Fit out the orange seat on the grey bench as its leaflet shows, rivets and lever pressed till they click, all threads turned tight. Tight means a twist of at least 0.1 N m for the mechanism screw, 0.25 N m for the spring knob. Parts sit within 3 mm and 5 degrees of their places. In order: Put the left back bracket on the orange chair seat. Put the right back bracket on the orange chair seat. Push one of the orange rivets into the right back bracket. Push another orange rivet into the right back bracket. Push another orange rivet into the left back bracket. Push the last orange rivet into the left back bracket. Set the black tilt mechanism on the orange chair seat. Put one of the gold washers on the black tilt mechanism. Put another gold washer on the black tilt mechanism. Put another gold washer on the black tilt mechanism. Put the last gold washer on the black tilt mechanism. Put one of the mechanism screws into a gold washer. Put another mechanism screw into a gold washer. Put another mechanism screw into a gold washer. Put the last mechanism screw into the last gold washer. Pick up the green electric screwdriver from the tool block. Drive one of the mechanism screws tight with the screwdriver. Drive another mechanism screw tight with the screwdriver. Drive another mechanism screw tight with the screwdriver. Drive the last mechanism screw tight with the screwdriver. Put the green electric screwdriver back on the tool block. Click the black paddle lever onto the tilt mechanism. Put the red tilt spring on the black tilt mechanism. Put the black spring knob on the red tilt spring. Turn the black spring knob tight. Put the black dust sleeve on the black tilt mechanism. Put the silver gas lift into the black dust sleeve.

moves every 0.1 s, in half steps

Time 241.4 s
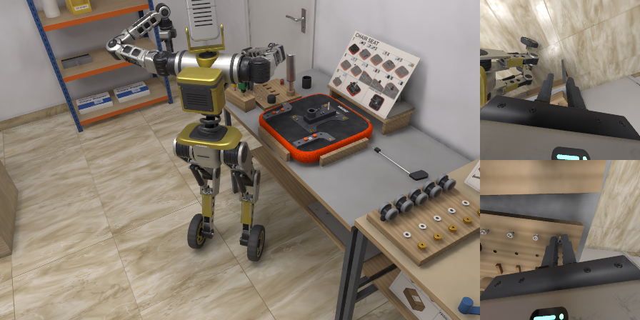C538 R491769760500600500426500567010e525691700 L392696736500600500513500599026e335672705

hold
hold
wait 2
R500480500
R505456497
R522434483
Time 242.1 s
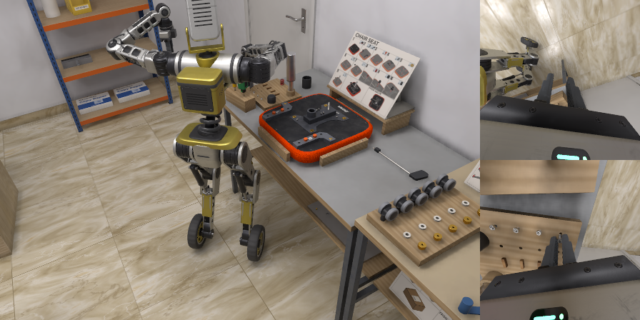C538 R492762759500600500426500567010e527688700 L392696736500600500513500599026e335672705

R538424469
R549420462
R552420459
R552420457
R555424456
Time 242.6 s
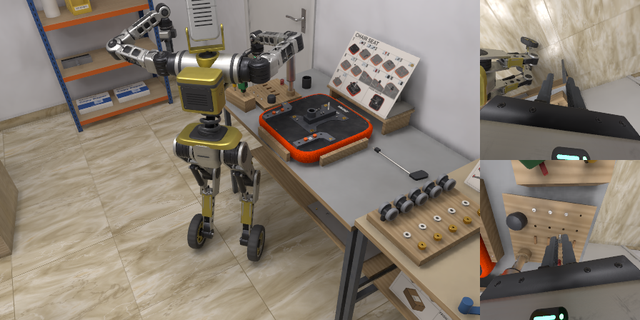C538 R506740749500600501426500567010e546675692 L392696736500600500513500599026e335672704

R560434451
R566448444
R574468440
R579486438
R582496434e557496421
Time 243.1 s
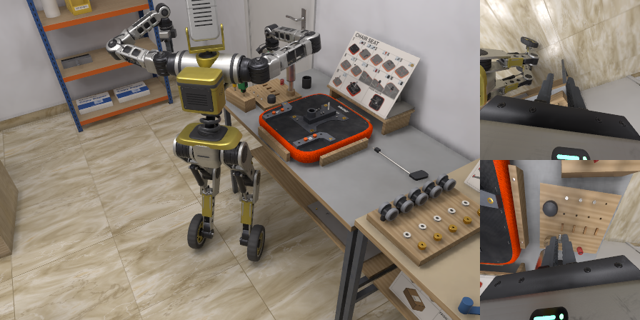C538 R523731735500600501426500567010e563669674 L392696736500600500513500599026e335672704

R582500434e548496420
R582502434
R581500436
R581500436
R581500436
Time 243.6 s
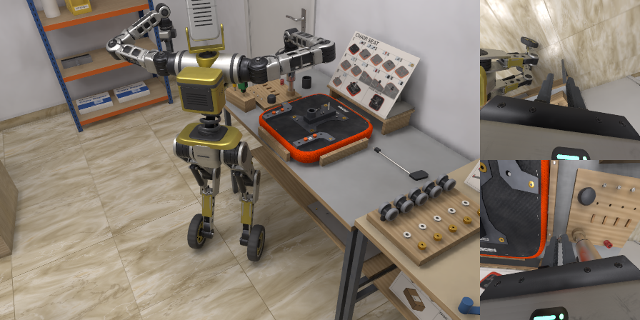C538 R548730715500600501426500567010e575670651 L392696736500600500513500599026e335672704

R581502436
R580504434
R579512436
R579522438
R576534441
